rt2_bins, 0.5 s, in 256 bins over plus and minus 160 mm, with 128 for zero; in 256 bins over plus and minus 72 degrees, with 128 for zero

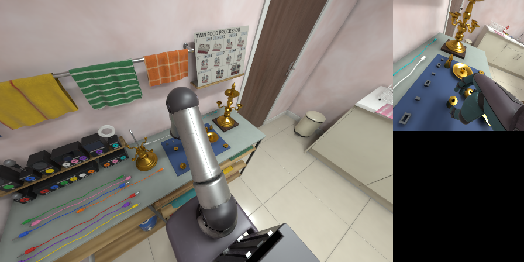R 548 -171 907, 26 -4 -97, -14 -99 0, 37, tips 15 21 124, 24 73 126, 6 73 125, -10 40 66, -21 39 60. Base. Camera 11 112 1655, 58 -35 -74, -52 -86 0

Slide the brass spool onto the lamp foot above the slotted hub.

0 128 126 124 128 128 127 157 128 128 128 128 128 128 128 128 128 128 128 128 128 128 128 128 128 128
